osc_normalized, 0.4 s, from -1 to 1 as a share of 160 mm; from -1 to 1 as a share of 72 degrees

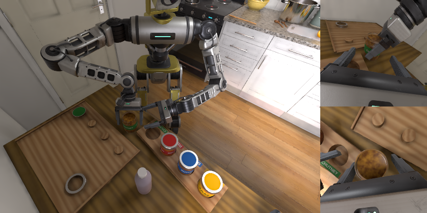R 392 -170 50, 44 -2 -90, -6 -100 0, 98. L 383 -94 74, 10 -96 -27, -99 -11 0, 101. Base. Camera 828 -77 674, -65 8 -76, 7 100 4

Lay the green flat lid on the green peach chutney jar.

[0.044, -0.003, 0.145, 0.000, 0.000, 0.000, -0.78, 0.000, 0.000, 0.000, 0.000, 0.000, 0.000, -0.84, 0.000, 0.000, 0.000]
